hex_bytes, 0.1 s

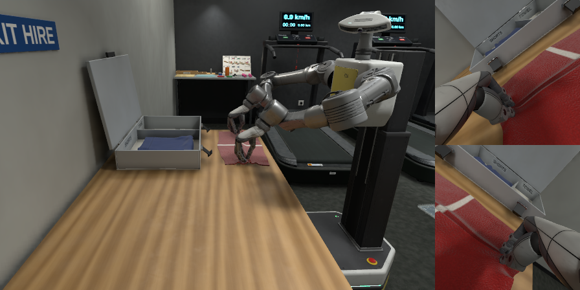R 107 459 1481, 0 100 0, -100 0 -5, 2, tips 16 35 135, 25 51 135, 6 55 136, -11 51 131. L 123 460 1114, 0 100 0, 100 0 5, 1, tips 16 -38 135, 24 -55 136, 6 -56 136, -11 -51 131. Base. Camera 479, 1 34 94, 100 -2 0

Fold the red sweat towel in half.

800800800800800800FFF800800800800800800800800800800800800800800800800800800FFF800800800800800800800800800800800800800800800
